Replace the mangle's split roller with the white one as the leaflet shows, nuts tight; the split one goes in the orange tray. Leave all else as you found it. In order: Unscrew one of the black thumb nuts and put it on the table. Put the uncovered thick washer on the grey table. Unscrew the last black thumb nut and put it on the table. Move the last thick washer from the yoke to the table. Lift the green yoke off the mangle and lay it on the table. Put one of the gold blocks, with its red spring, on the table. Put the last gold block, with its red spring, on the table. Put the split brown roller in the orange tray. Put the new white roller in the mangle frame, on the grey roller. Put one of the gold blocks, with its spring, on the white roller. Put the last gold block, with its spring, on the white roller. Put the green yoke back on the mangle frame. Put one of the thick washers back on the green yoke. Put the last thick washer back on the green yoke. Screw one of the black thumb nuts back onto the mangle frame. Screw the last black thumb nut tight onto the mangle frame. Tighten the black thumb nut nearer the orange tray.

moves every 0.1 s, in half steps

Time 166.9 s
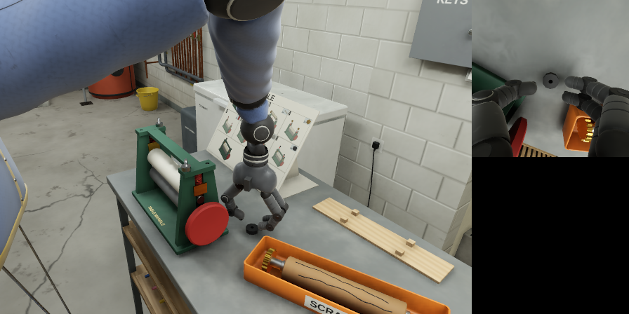C527 R512636423500600500590500456044t500466658i515533660m485532660e496491332

R498510500
R496534502e516538502
R496544502e524556498
R498538502e523558492
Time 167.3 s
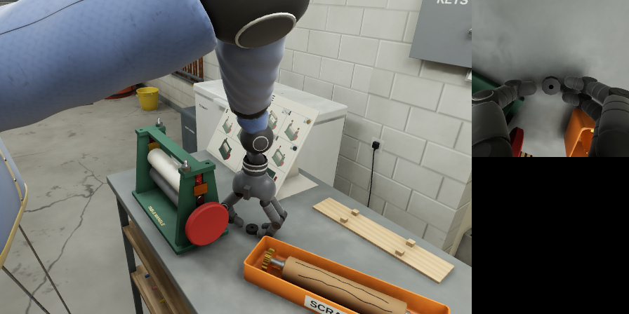C527 R512642423500600500590500456044t500466658i515533660m485532660e499497332

R498518502e514536495
R496506500e506518499
Re504512500
R496500502m500501501
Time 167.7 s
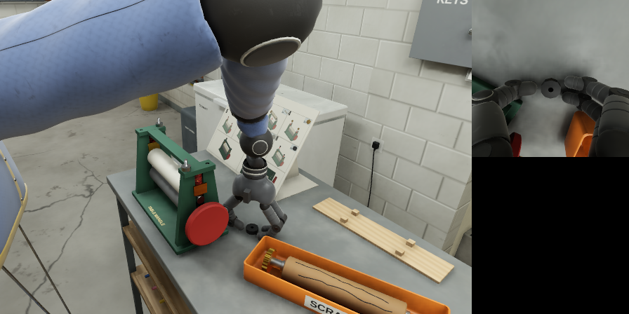C527 R512644423500600500590500456044t500466658i515532659m485532659e500501331

Ri500500501
Rt500510500i500492501m500492501
Rt500513500i500489501m500489501
Rt500512500i500488500m500488500
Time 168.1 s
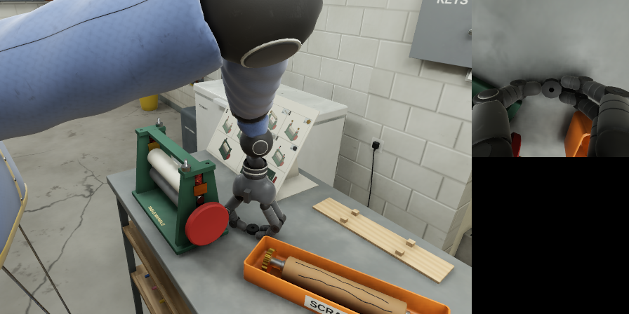C527 R512644423500600500590500456026t500476659i515525660m485524660e500501331

Rt500508500i500490500m500494500
Rt500496500i500500499m500500499
Rt500499497i500498498m500498498
Rt500503496i500495497m500495497
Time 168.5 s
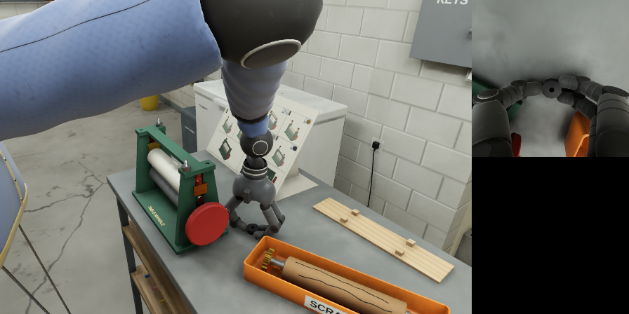C527 R512644423500600500590500456025t500475658i515523659m485522659e500501331

Rt500506497
Rt500507498i500493499m500493499
Rt500507498
Ri500493498
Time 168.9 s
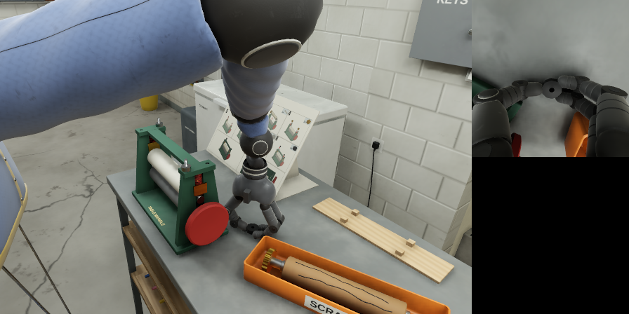C527 R512644423500600500590500456021t500477657i515521660m485520659e500501331

Rt500507497i500492497m500494498
hold
R498494500
R498482500
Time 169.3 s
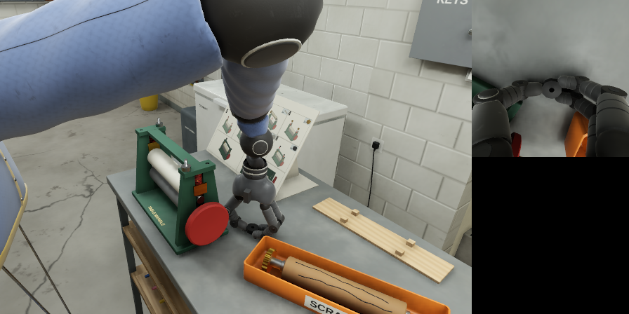C527 R512644423500600500590500456021t500477657i515521659m485519659e500501331

R496456502
R496426502
R494398501t500506498i500493498m500497499e474440481
R492378497t500505498i500494498e466428477
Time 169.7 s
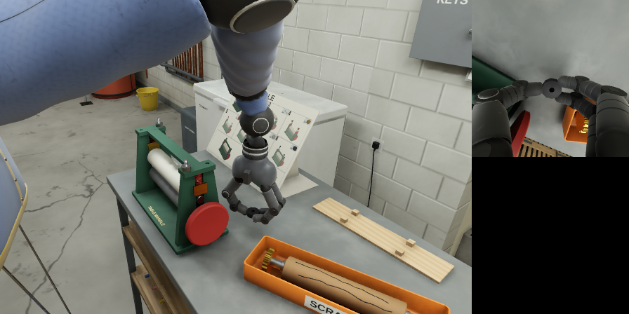C527 R511628423500600500590500456021t500477657i515521660m485519659e497493328

R488364497t500506498i500493498e461424474
R481362496t500507497i500492496m500496498e459428474
R473362495e455428472
R463366492498498500500t500508497i500490496m500494498e453430471
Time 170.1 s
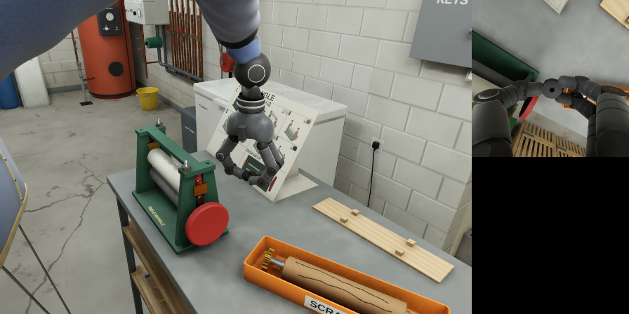C527 R508603422501600501590500456020t500477657i515521660m485518659e487476321

R450374487498486502500e451432469
R434388481498472502500e448438465
R419412476498460502500e452448463
R405438471498456500500e458458462
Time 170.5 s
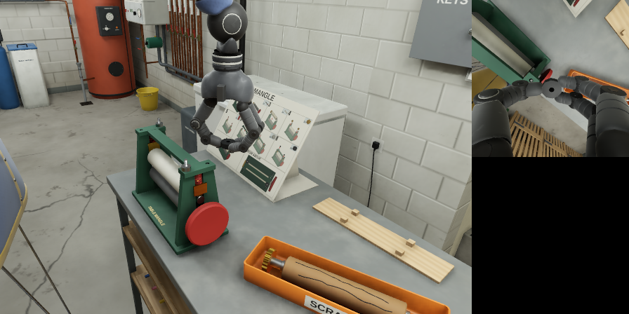C527 R493578417501600501597500477020t500477658i515521660m485518660e476462313

R396466470498456502500e468472463
R394492468498458502500e476486466
R413514475498466502500
R444532486498478502500
